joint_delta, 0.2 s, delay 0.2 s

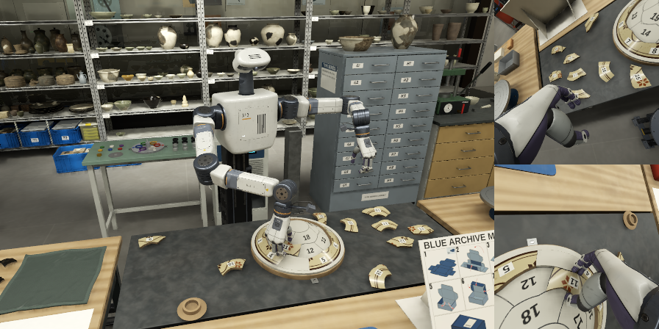R joints 70 20 -74 61 60 -91 100, 653 -140 79, -23 39 -89, 41 -79 -46, 45, tips 15 15 124, 24 73 125, 6 76 125, -10 43 56, -22 42 51. L joints 79 80 -76 117 79 -80 37, 447 368 213, -34 1 -94, -94 0 34, 54, tips 15 -12 124, 24 -81 125, 6 -81 126, -10 -40 66, -21 -39 59. Torso joints 769. Base. Camera 1514 -698 849, -83 39 -40, 44 90 -2

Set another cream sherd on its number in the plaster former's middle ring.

R502501501501501498499503t500501500i500505500m500502500r500498506l500499503 L500500500500500500500501t500500500i500500500l500500500 B500500500
